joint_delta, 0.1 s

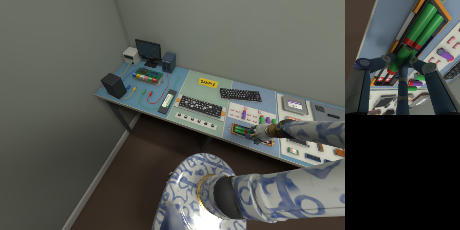R joints 67 25 42 133 -35 11 1, 434 -159 39, 35 0 -94, 94 3 35, 11, tips 0 -23 147, 5 6 146, -8 6 144. Torso joints 484. Camera 4 176 690, 49 19 -85, 36 -93 0

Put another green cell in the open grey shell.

R491501490501497494504489t500501500i500499499m500499500
